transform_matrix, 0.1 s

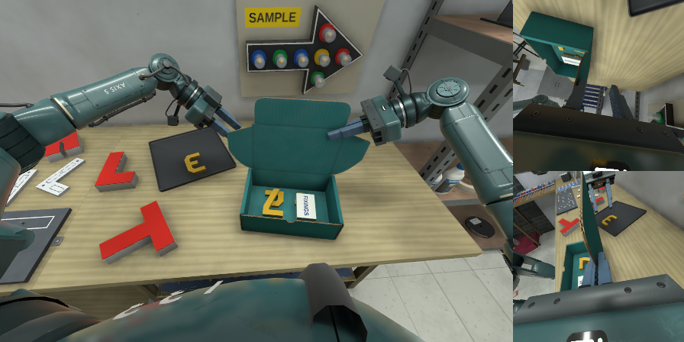R 546 -46 212, -13 88 -46, 99 15 -1, 2. L 545 199 174, 10 -72 -69, 99 14 0, 42. Base. Head 15 46. Camera 106 21 508, 67 18 -72, 26 -97 0
right matrix: -0.064 0.989 -0.134 0.546 0.459 0.148 0.876 -0.046 0.886 -0.005 -0.464 0.212; gripper: 0.002
left matrix: -0.096 0.991 0.097 0.545 0.684 0.136 -0.717 0.199 -0.723 -0.002 -0.691 0.174; gripper: 0.042
base: 0.000 0.000 0.000
head: 0.262 0.803

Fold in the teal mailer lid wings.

right matrix: -0.061 0.989 -0.136 0.546 0.463 0.149 0.874 -0.047 0.884 -0.010 -0.467 0.206; gripper: 0.000
left matrix: -0.095 0.991 0.097 0.521 0.657 0.136 -0.741 0.184 -0.748 -0.007 -0.664 0.173
head: 0.260 0.802
